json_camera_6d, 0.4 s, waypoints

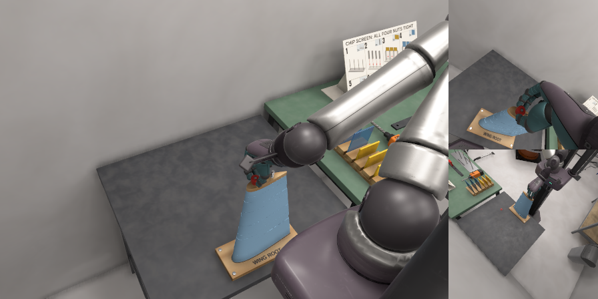R 75 67 886, -4 71 70, -43 -65 63, 12, tips 14 32 124, 24 59 125, 6 59 125, -10 40 63, -21 39 57. Base. Camera 1041, 4 -71 -71
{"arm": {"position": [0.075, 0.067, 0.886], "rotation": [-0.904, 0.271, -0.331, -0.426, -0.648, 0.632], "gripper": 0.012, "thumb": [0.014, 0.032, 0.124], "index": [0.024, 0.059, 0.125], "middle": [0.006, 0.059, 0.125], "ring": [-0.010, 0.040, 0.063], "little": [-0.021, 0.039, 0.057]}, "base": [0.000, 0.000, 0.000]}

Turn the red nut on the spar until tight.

{"arm": {"position": [0.075, 0.067, 0.886], "rotation": [-0.923, -0.299, 0.243, 0.383, -0.637, 0.669], "gripper": 0.000, "thumb": [0.017, 0.054, 0.116], "index": [0.022, 0.048, 0.122], "middle": [0.006, 0.050, 0.120], "ring": [-0.010, 0.040, 0.059], "little": [-0.021, 0.040, 0.054]}, "base": [0.000, 0.000, 0.000]}
